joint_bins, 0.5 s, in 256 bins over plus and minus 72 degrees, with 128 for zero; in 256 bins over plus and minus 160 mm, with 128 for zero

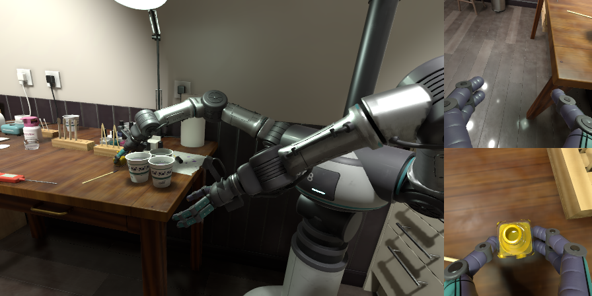R joints 130 55 25 68 87 50 -29, 426 -498 775, 38 -49 -78, -75 -65 4, 30, tips 0 -23 96, 8 18 97, -8 18 97. L joints 134 6 47 107 37 21 22, 399 -69 821, 62 -56 -55, -67 -74 0, 62, tips 0 37 96, 8 -36 97, -8 -36 97. Torso joints 104. Camera 557 241 1047, -57 -77 -30, -81 58 7

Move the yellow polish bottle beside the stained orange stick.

146 130 125 140 126 141 130 156 128 118 128 128 139 128 128 139 128 128 128 128 128 128 128 128 191 128 128 128 128 128 128 128 128 128 128
